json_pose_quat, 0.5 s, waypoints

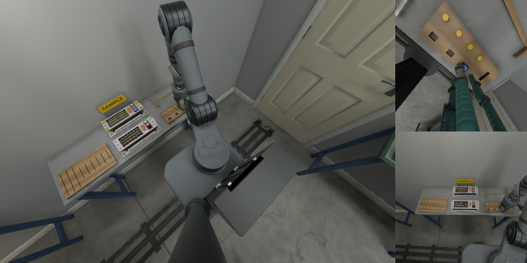R 460 -144 48, 0 0 -100, 100 2 0, 40. Base. Camera -13 129 799, 32 -27 -91, -64 -77 0
{"arm": {"position": [0.460, -0.144, 0.048], "rotation": [0.002, -0.700, -0.714, 0.001], "gripper": 0.040}, "base": [0.000, 0.000, 0.000]}

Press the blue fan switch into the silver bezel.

{"arm": {"position": [0.460, -0.144, 0.040], "rotation": [-0.001, -0.701, -0.713, 0.001]}}
